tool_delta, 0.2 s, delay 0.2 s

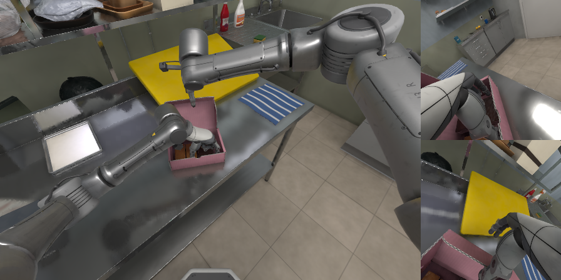R -74 415 581, 1 100 -7, -15 7 99, 79, tips 11 3 134, 26 99 136, 7 98 135, -11 43 72. L -20 592 431, 2 100 -8, -94 -1 -34, 54, tips 11 -3 134, 16 -99 135, 7 -47 80, -10 -43 71. Base. Head 0 49. Camera 1478, 0 75 66, 100 0 0

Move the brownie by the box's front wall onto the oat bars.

R500500500500500500499t500500500i500501500m500500500r500500500 L494497509501497505501t500500500i500500500m500500500r500500500 B500500500 E501500
